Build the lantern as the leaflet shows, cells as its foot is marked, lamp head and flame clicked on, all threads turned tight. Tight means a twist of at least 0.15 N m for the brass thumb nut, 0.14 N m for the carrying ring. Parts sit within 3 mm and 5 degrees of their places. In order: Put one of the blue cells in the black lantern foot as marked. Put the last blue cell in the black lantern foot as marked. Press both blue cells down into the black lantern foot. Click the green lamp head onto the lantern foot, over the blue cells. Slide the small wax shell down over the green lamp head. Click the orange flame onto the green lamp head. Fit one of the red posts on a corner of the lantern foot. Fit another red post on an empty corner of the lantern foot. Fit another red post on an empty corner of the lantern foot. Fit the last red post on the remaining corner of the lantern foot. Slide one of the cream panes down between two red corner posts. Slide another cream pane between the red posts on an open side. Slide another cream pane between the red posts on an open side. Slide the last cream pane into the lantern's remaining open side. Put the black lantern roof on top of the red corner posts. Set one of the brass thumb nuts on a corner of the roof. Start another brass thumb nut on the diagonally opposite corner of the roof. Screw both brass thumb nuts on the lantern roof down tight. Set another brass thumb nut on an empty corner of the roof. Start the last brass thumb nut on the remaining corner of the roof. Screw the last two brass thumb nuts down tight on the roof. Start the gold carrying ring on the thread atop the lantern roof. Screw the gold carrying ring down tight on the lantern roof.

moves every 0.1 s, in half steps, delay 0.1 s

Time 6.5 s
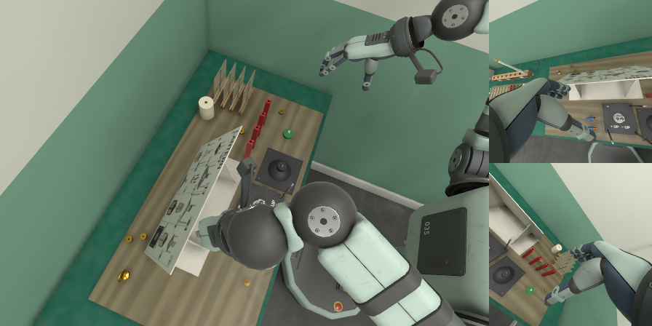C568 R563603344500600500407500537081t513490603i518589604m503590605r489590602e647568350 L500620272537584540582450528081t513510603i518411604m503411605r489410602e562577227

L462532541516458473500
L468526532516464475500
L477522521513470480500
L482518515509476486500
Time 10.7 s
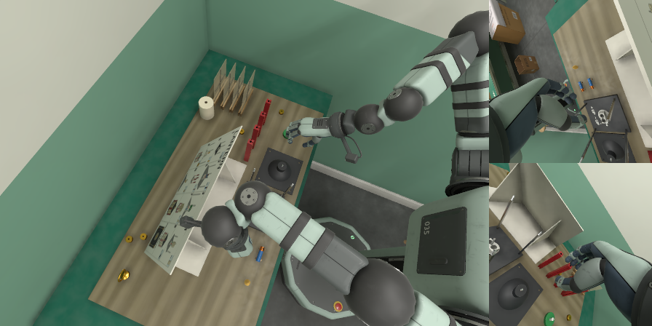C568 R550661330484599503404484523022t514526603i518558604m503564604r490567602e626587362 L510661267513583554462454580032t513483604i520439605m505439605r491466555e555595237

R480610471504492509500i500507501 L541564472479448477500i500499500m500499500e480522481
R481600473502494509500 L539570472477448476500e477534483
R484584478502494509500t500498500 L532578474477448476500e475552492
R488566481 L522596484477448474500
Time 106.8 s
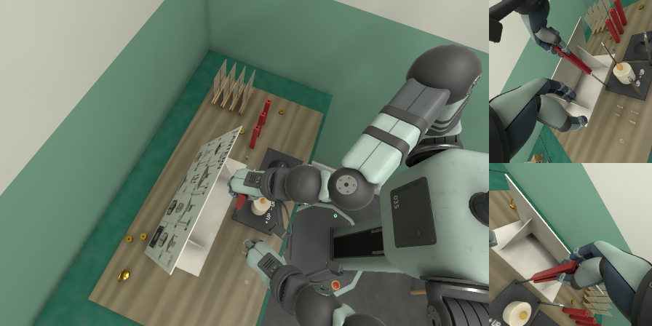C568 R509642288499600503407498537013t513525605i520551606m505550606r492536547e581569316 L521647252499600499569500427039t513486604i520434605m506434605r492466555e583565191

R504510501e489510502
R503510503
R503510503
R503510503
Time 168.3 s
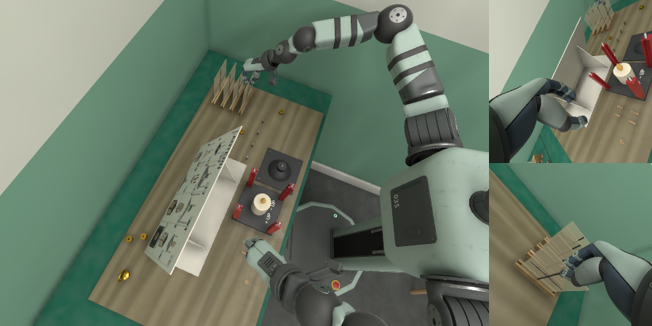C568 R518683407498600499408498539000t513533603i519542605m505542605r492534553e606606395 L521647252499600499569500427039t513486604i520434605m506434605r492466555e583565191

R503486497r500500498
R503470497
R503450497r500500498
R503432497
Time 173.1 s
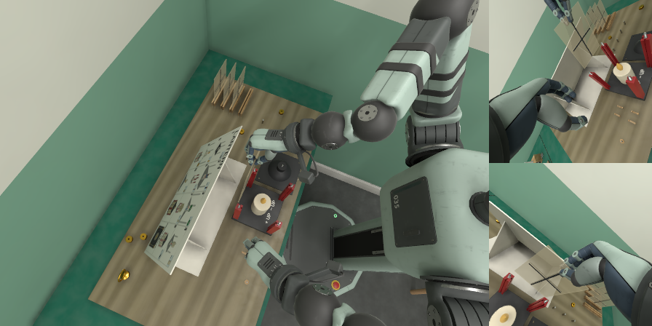C568 R516636307482597485409489540000t513534603i520542605m505542605r492536547e589566348 L521647252499600499569500427039t513486604i520434605m506434605r492466555e583565191

R502510500
R502510500
R504510501
R504510501e489510504
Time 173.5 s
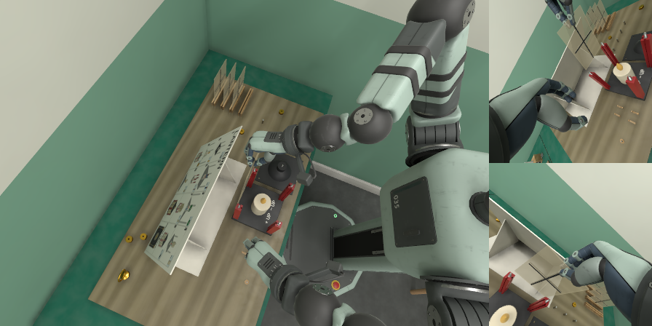C568 R516638307482597485409489540000t513534603i520542605m505542605r492536547e588567348 L521647252499600499569500427039t513486604i520434605m506434605r492466555e583565191

R504510501
R502510502
R503506505
R507502506
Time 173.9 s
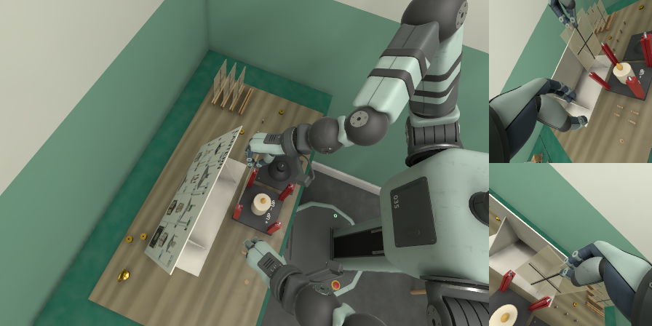C568 R516641307482597486409489540000t513534603i520542605m505542605r492536547e587568348 L521647252499600499569500427039t513486604i520434605m506434605r492466555e583565191

R511498505
R512498501
R513498497502500498500
R510500494
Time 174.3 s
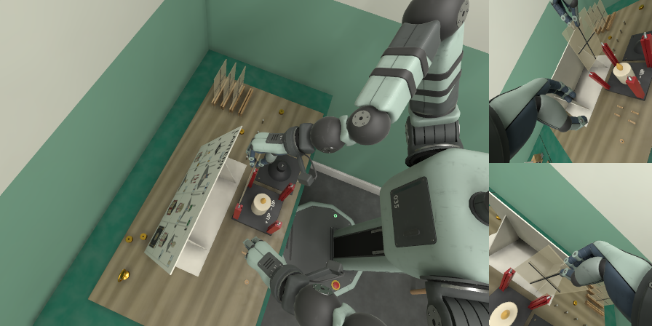C568 R518641308482597486409489540000t513534603i520542605m505542605r492536547e588567348 L521647252499600499569500427039t513486604i520434605m506434605r492466555e583565191

R504502493507500497500
R497504493509500496500
R495504493511500496500
R497504493509500496500
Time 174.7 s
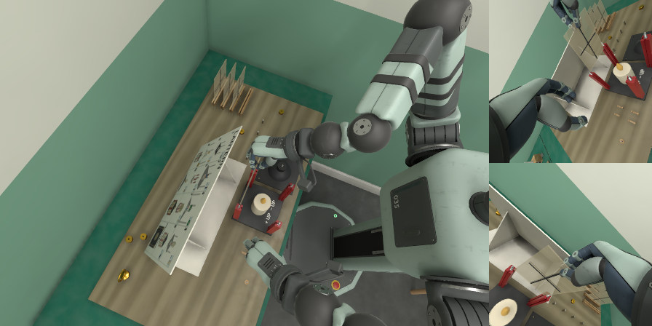C568 R517642306485598492409489539000t513534603i520542605m505542605r492536547e586567344 L521647252499600499569500427039t513486604i520434605m506434605r492466555e583565191

hold
hold
hold
hold
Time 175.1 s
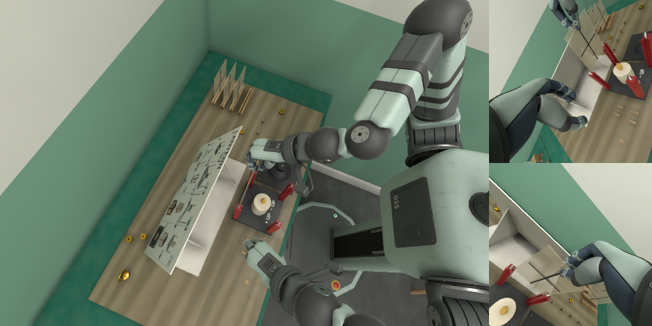C568 R517642306486599494409489539000t513534603i520542605m505542605r492536547e586567342 L521647252499600499569500427039t513486604i520434605m506434605r492466555e583565191

hold
hold
R500498500502500498500
R498498500503500497500
R497500497505502497500
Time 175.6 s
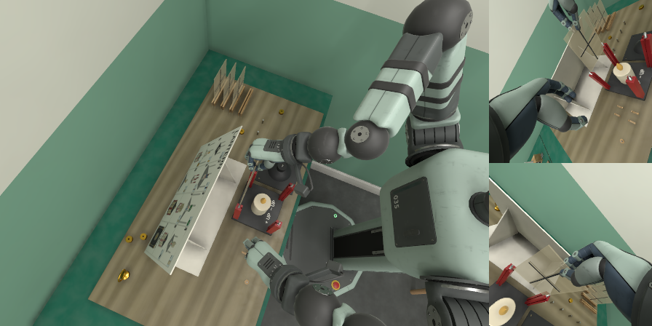C568 R517642305487599495408490539000t513534603i520542605m505542605r492536547e585567341 L521647252499600499569500427039t513486604i520434605m506434605r492466555e583565191

R499502496505502497500
R499504494505500497500
R501504496504500499500
R501506496504500499500
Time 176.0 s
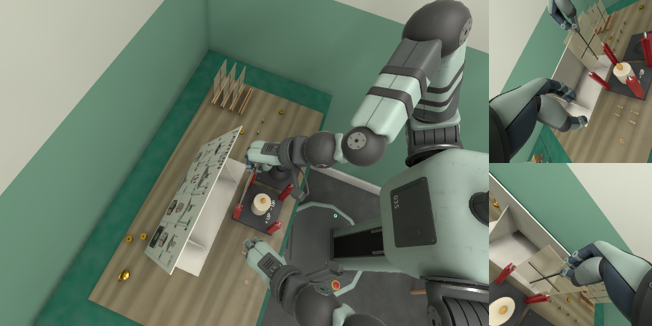C568 R516643304489599498409490539000t513534603i520542605m505542605r492536547e584567338 L521647252499600499569500427039t513486604i520434605m506434605r492466555e583565191

R501508496504500499500
R499510496504500499500
R499508494504500499500
R499508494507500497500
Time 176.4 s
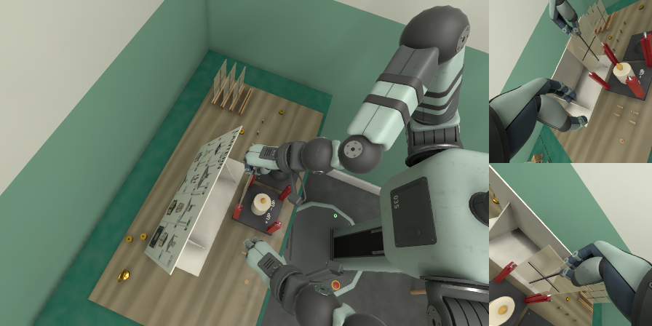C568 R515645303490599501409490539000t513534603i520542605m505542605r492536547e582568334 L521647252499600499569500427039t513486604i520434605m506434605r492466555e583565191

R501508494507500497500
R501504496
hold
hold
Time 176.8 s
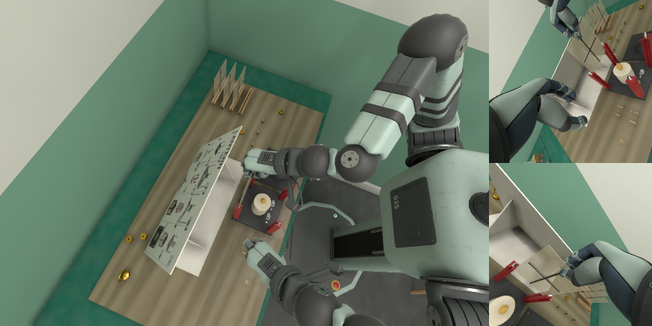C568 R515646302491599504408490539000t513534603i520542605m505542605r492536547e581568332 L521647252499600499569500427039t513486604i520434605m506434605r492466555e583565191

R503500503
hold
R502512498502500498500
R501526496
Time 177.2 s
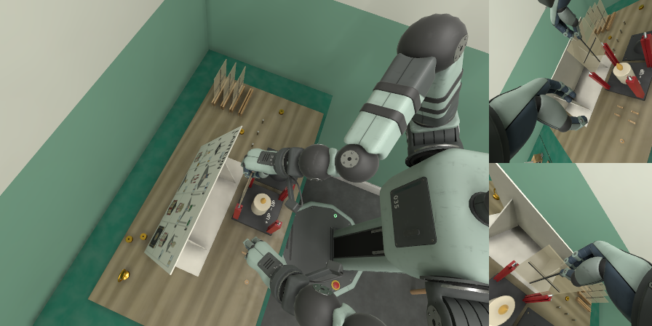C568 R515647302491600505408490539000t513534603i520542605m505542605r492536547e581569331 L521647252499600499569500427039t513486604i520434605m506434605r492466555e583565191

R498544498502500498500
R500558500
R502566500
R504568501
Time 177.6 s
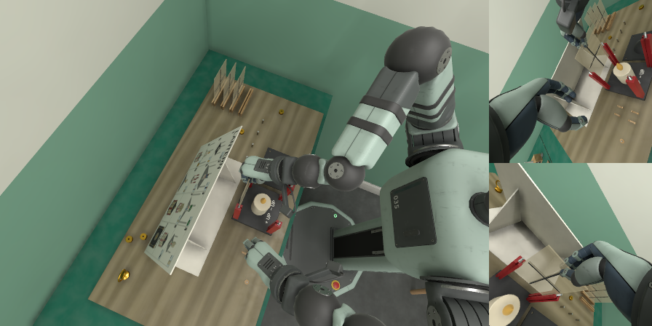C568 R514658302492600506408490539000t513534603i520542605m505542605r492536547e575573328 L521647252499600499569500427039t513486604i520434605m506434605r492466555e583565191

R503568503
R502568502e463542492
R502562502
R502552500
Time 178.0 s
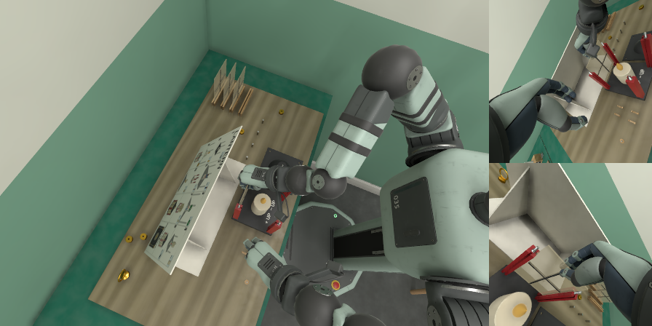C568 R514673302492600506408491539000t513534603i520542605m505542605r492536547e568581326 L521647252499600499569500427039t513486604i520434605m506434605r492466555e583565191

R502536502
R502522502
R502510502
hold
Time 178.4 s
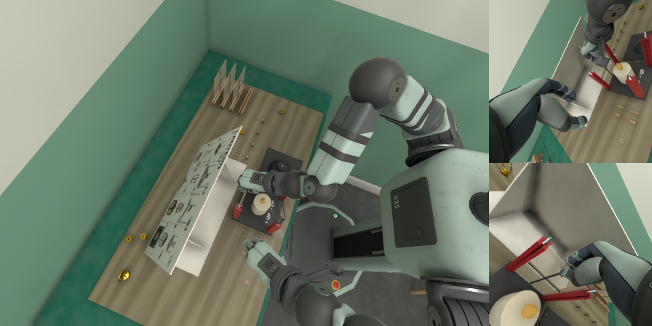C568 R514678302492600506408490539000t513533603i520542605m505542605r492536547e566585324 L521647252499600499569500427039t513486604i520434605m506434605r492466555e583565191

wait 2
Rt502525487i496487494m499487492
R502500500t500503499i500499499m500498499
Rt500499500i500501500m500501500
R503498503
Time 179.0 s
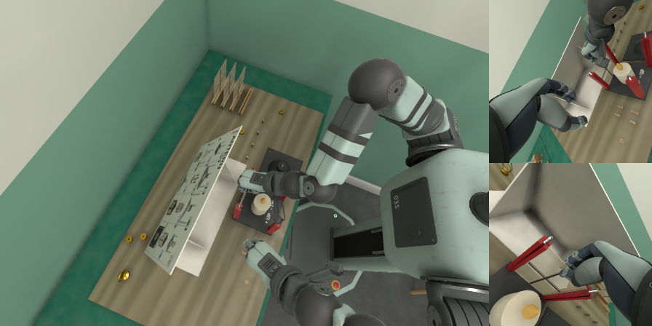C568 R514679302492599506408490539000t513532604i520543605m505543605r492536547e566585324 L521647252499600499569500427039t513486604i520434605m506434605r492466555e583565191

R504486501t500500499i500501500
R504472501m500501500
R503450503t500497499i500504499m500504499
R506436512t500492500i500509499m500511499r500499504
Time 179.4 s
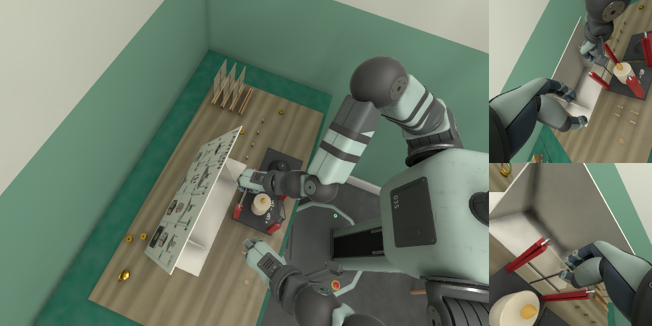C568 R514675302492600506408490539002t513530603i520544605m505545605r492536547e568581325 L521647252500600499569500427039t513486604i520434605m506434605r492466555e583565191

R515440542t500488501i500512500m500512500
R524458577i500512501m500511501r500500505
R530480605498498498500t500495501r500499505e534482604
R533496620r500499504e537496617
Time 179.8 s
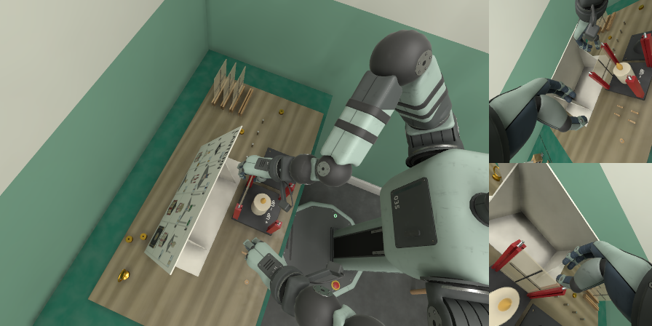C568 R517664312492600506408490539025t513519604i520557605m505558605r492535551e576574340 L521647252499600499569500427039t513486604i520434605m506434605r492466555e583565191

R534504624498500498500r500499503e545506619
R534504622498500498500e554512617
R533504620498500498500e564522617
R528504621498500498500e571532614
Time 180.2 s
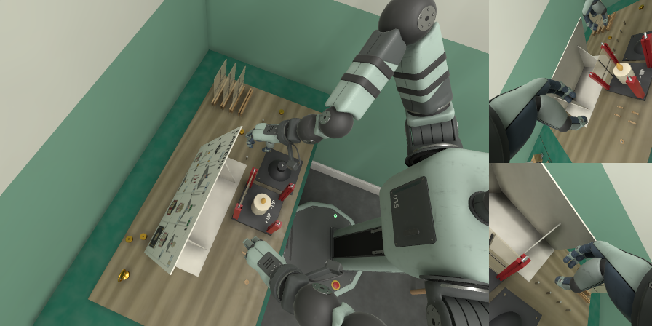C568 R524665337494600504408493538028t513519605i520559605m505559605r492534555e587576365 L521647252499600499569500427039t513486604i520434605m506434605r492466555e583565191

R509506623
R491504623498500498500
R473504621
R465502619498500498500
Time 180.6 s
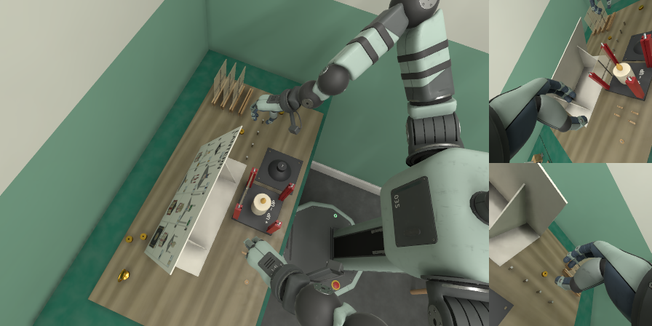C568 R525667363496600502408495538028t513519605i520559605m505559605r492534555e601586383 L521647252499600499569500427039t513486604i520434605m506434605r492466555e583565191

R461502618
R462502616
R462504616500500500500
R462502614498500500500
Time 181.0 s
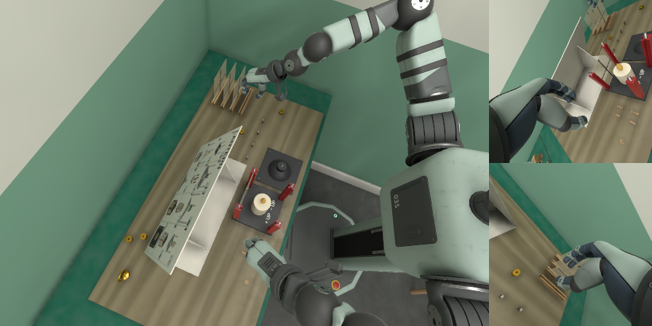C568 R517668388497600501408497538028t513519605i520559605m505559606r492534555e603592388 L521647252499600499569500427039t513486604i520434605m506434605r492466555e583565191

R466502605e473528502
R470504590500500500500e467528499
R481518559
R491530531
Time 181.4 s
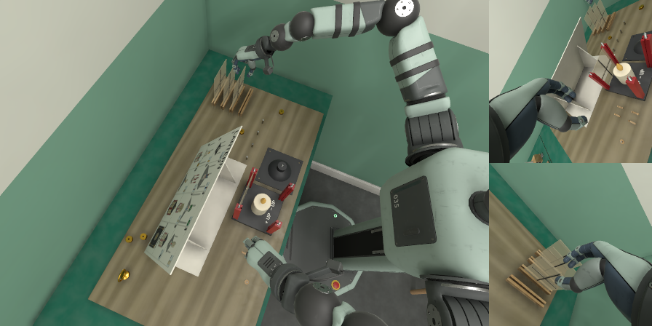C568 R510670409498600500408498538028t513519605i520559605m505559606r492534555e598598388 L521647252499600499569500427039t513486604i520434605m506434605r492466555e583565191

R498528510
R500518500
R503506497500500500500
R503500497
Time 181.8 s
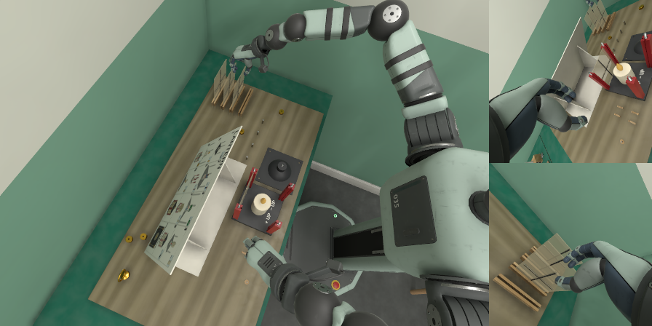C568 R509675411498600500408498538028t513519605i520559605m505559606r492534555e596600389 L521647252499600499569500427039t513486604i520434605m506434605r492466555e583565191

hold
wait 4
R501496494
hold
hold
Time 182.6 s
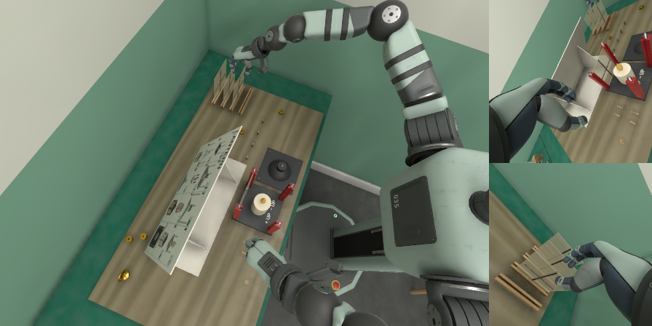C568 R509675411498600500408498538028t513519605i520559605m505559606r492534555e596600389 L521647252499600499569500427039t513486604i520434605m506434605r492466555e583565191

hold
R503510497t500504500i500496500m500496500
R503522497t500506500i500494500m500494500
R503530497
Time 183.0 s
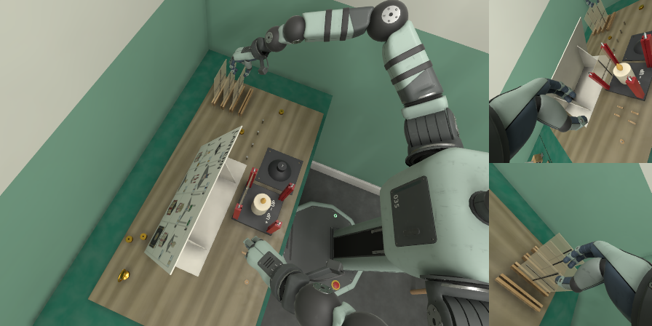C568 R509677411498600500408498538022t513522605i520556606m505556606r492534555e596601389 L521647252499600499569500427039t513486604i520434605m506434605r492466555e583565191

R503530497t500505500i500494500m500494500
R503522497t500504500i500494500m500494500
R502514498t500504500i500494500m500494500
R502506498t500505500i499494500m500494500
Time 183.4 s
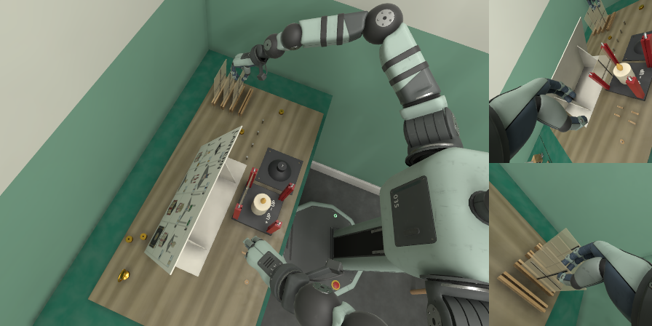C568 R509683410498600500408498538009t513527605i520549606m505549606r492534555e595603389 L521647252499600499569500427039t513486604i520434605m506434605r492466555e583565191

Rt500505500i499494500m500494500
Rt499505500i500494500m500494500
Rt499505500
Rt501509497i499494498m500495497
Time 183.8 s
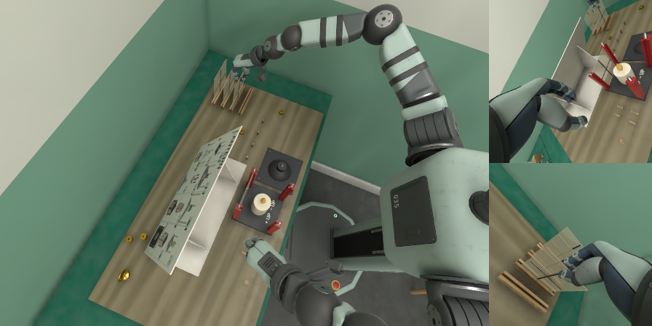C568 R509683410498600500408498538000t513530605i520543606m505544606r492534555e595603389 L521647252499600499569500427039t513486604i520434605m506434605r492466555e583565191

Rt504527486i496487493m499487491r500500498
Rt507541471i494480488m498481485
Rt508544466i493479486m498479484r500500497
Rt508544466i493477486m498479485
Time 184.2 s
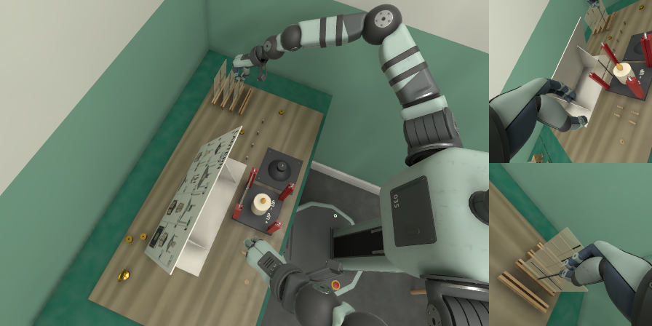C568 R509683410498600500408498538000t513533604i519542605m505542605r492534553e595603389 L521647252499600499569500427039t513486604i520434605m506434605r492466555e583565191

Rt508543467r500500498
Rr500500498
Rm497478484r500500498
R502496498
R502484498r500500498
R503470497
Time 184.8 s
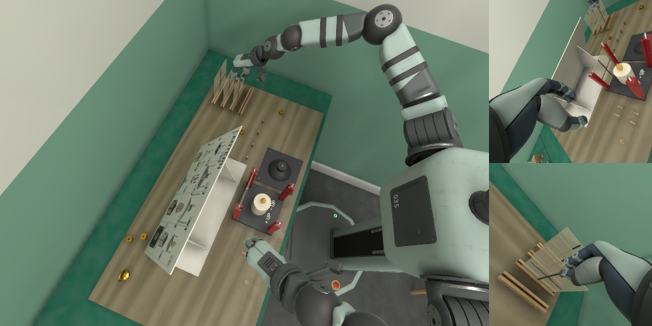C568 R509683411498600500408498538000t513533604i520542605m505542605r492534550e595603389 L521647252499600499569500427039t513486604i520434605m506434605r492466555e583565191

R504450491500498500500
R510436484500496500500r500501499
R524434456498486500500
R541442427496478499500
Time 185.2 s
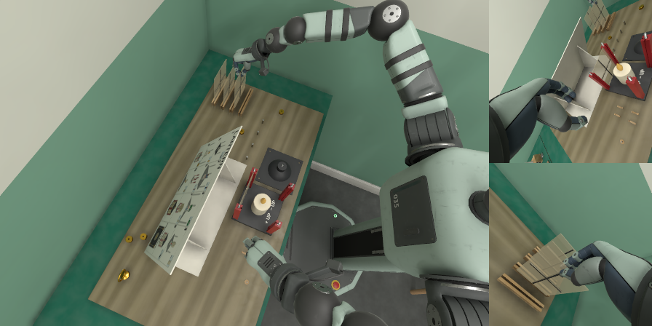C568 R510673408498600499407498536000t513533604i520542605m505542605r492534548e600597389 L521647252499600499569500427039t513486604i520434605m506434605r492466555e583565191

R552446407496472499500i492476485r500501499e561480514
R555450402496468499500
R556452398496466499500
R556454398494468499500
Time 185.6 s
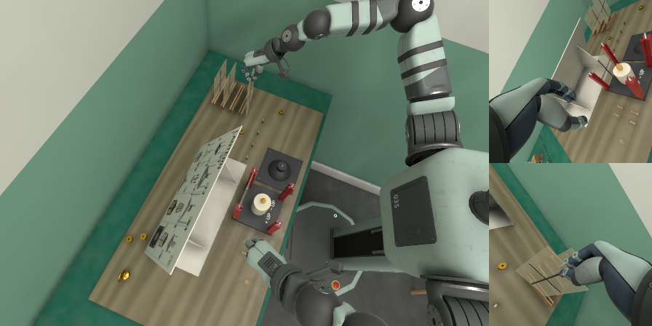C568 R520662389498600496401499515000t513533604i520542605m505542605r492536547e613594392 L521647252499600499569500427039t513486604i520434605m506434605r492466555e583565191

R556454396494468499500e541502509
R555454393494466499500e531522515
R554454395494466499500e520534519
R556452398494468499500e507532514
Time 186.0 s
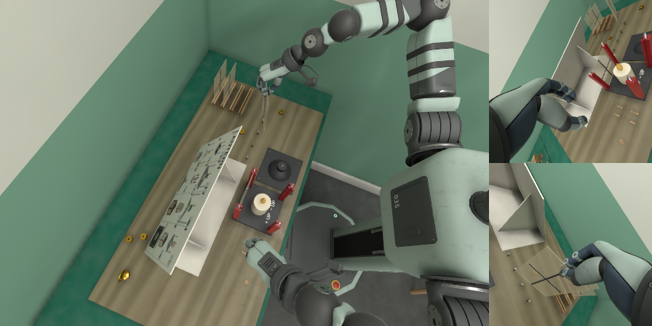C568 R531653367499600493400499491000t513533604i520542605m505542605r492536547e620597395 L521647252500600499569500427039t513486604i520434605m506434605r492466555e583565191

R556452398494468499500e498524510
R552454395494466499500e489508502
R535454391494464499500
R513456386494462499500
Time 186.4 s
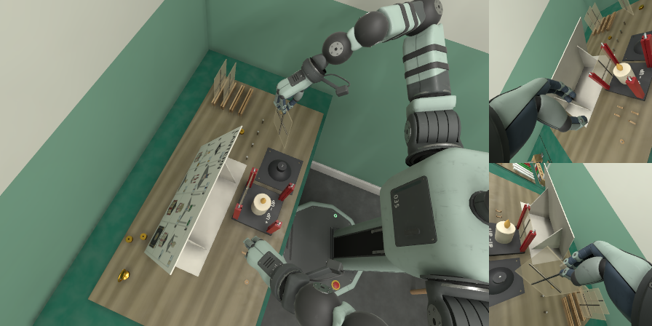C568 R542643346502599489405498468000t513533604i520542605m505542605r492536547e619599395 L521647252499600499569500427039t513486604i520434605m506434605r492466555e583565191

R485460386494460501500
R464466387492458500500
R453468387492458500500
R451470391492460500500
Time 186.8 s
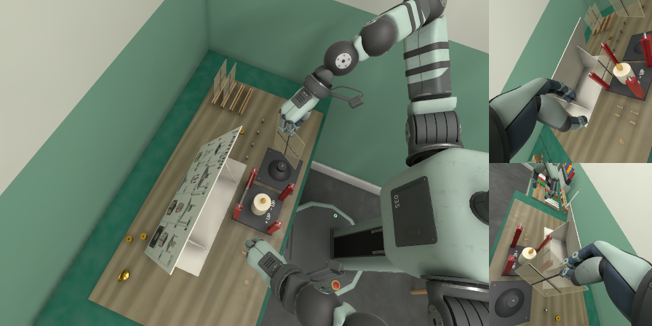C568 R538635323506599486418497442000t513533604i520542605m505542605r492536547e606587386 L521647252499600499569500427039t513486604i520434605m506434605r492466555e583565191

R451468391494460501500
R451468391494460501500
R451468391494458501500
R452470393492460500500
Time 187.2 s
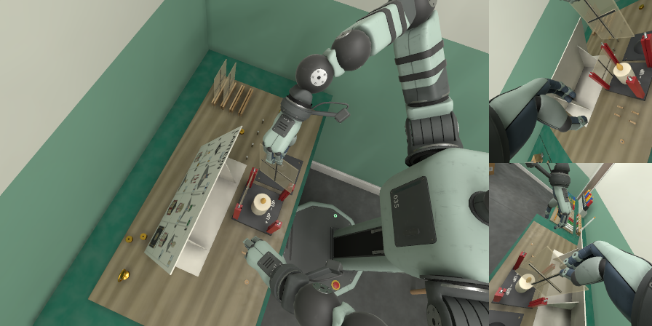C568 R527629300510598485439494421000t513533604i520542605m505542605r492536547e588580370 L521647252499600499569500427039t513486604i520434605m506434605r492466555e583565191

R460484405494466501500
R468500423494472501500
R483524457496484501500
R495540487498494502500
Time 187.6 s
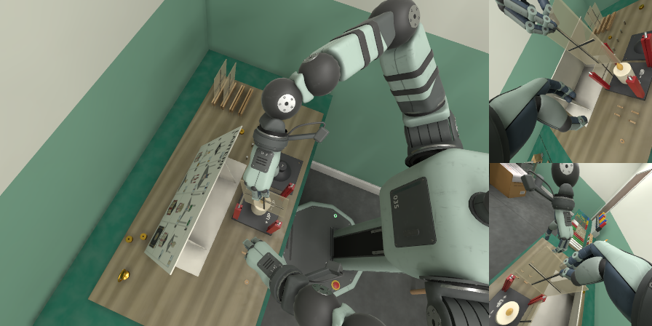C568 R518627282514598484459491409000t513533604i520542605m505542605r492536547e576581356 L521647252499600499569500427039t513486604i520434605m506434605r492466555e583565191

R503536505
R503520507
hold
hold
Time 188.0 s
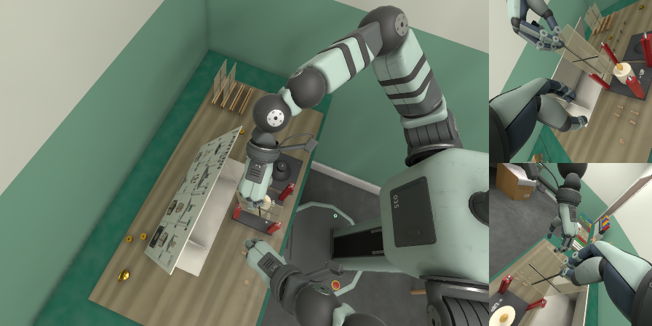C568 R518633282514598483460490409000t513533604i520542605m505542605r492536547e575583357 L521647252499600499569500427039t513486604i520434605m506434605r492466555e583565191

hold
hold
R504498501
hold
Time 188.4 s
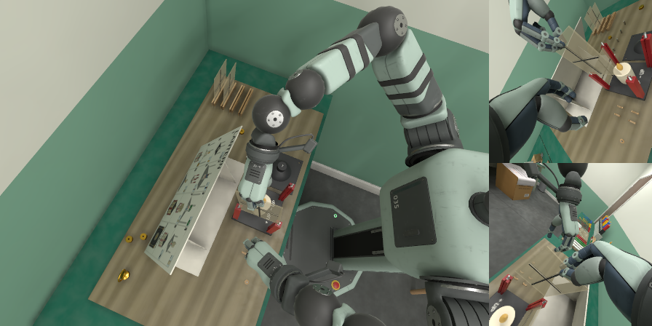C568 R518633282514598483460490409000t513533604i520542605m505542605r492536547e575583357 L521647252499600499569500427039t513486604i520434605m506434605r492466555e583565191

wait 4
R503500503
hold
hold
hold
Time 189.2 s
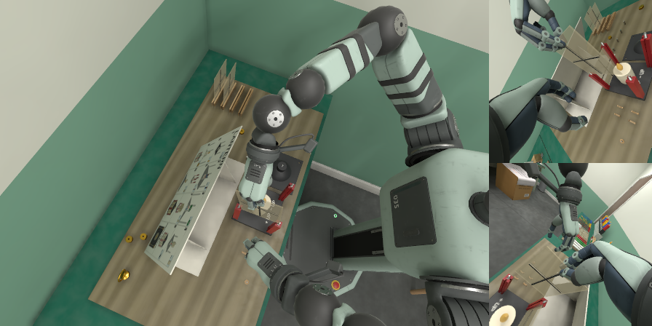C568 R518633282514598483460490409000t513533604i520542605m505542605r492536547e575584357 L521647252499600499569500427039t513486604i520434605m506434605r492466555e583565191

hold
R503498503502500498500
R505502503
R506506501
R504510501
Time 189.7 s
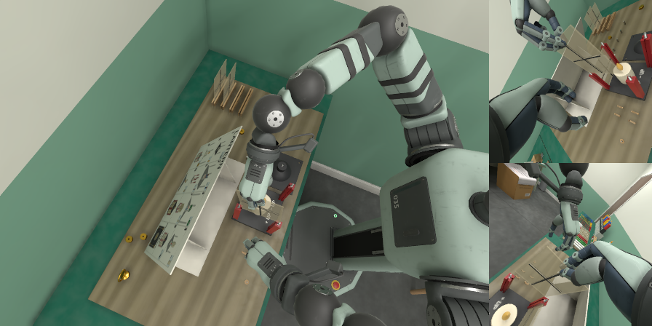C568 R519634282515598484460491409000t513533604i520542605m505542605r492536547e575583357 L521647252499600499569500427039t513486604i520434605m506434605r492466555e583565191

R502510500t509543467i492476485m497478485r500501499
R502510500
R504510501
R504510501
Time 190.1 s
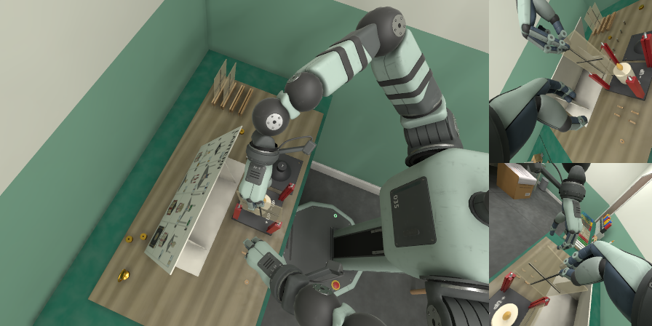C568 R518637282515598484460491409000t514533604i520542605m505542605r492537546e575584357 L521647252499600499569500427039t513486604i520434605m506434605r492466555e583565191

R504512501
R502512500
R502510500
R502510500
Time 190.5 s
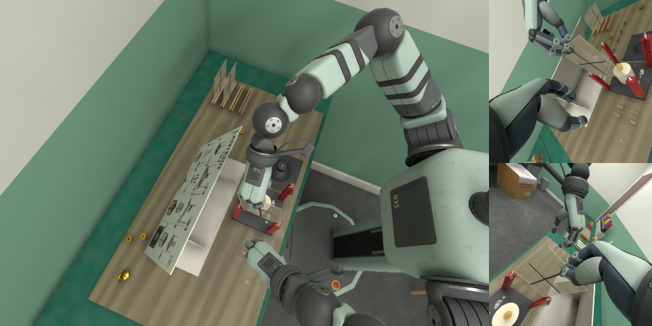C568 R518639282515598484460491409000t514533604i520542605m505542605r492537546e574585358 L521647252499600499569500427039t513486604i520434605m506434605r492466555e583565191

R502510502
R499506504
R497500505
R499498506
